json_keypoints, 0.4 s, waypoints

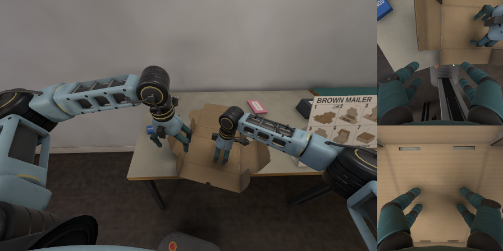R 492 -35 16, 0 0 -100, -100 1 0, 72, tips 19 -44 131, 19 44 131, -19 42 131, -19 -45 131. L 385 141 181, 9 -9 -99, -1 -100 9, 78, tips 19 47 131, 19 -47 131, -19 -47 131, -19 47 131. Base. Camera 129 22 552, 67 18 -72, 25 -97 0
{"right": {"points": [492.2, -35.2, 136.5, 538.3, -35.5, 16.6, 446.5, -34.7, 16.4], "thumb": [18.5, -44.2, 130.9], "index": [18.6, 43.8, 130.6], "middle": [-18.6, 42.1, 130.6], "ring": [-18.6, -44.7, 130.9]}, "left": {"points": [374.7, 151.9, 299.7, 384.4, 92.0, 185.2, 385.5, 189.1, 176.1], "thumb": [18.5, 46.8, 131.0], "index": [18.6, -47.0, 131.0], "middle": [-18.6, -46.7, 131.0], "ring": [-18.6, 47.3, 131.0]}, "base": [0.0, 0.0, 0.000]}

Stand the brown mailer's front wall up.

{"right": {"points": [492.2, -36.0, 130.3, 539.6, -36.4, 10.2, 444.3, -35.5, 10.4], "thumb": [18.5, -45.7, 131.1], "index": [18.6, 46.1, 130.8], "middle": [-18.6, 45.5, 130.8], "ring": [-18.6, -45.2, 131.0]}, "left": {"points": [370.0, 129.1, 221.3, 380.6, 79.9, 101.9, 381.5, 177.8, 101.8], "index": [18.6, -47.5, 131.1], "middle": [-18.6, -46.6, 130.7], "ring": [-18.6, 47.3, 131.1]}, "base": [0.0, -0.2, 0.000]}
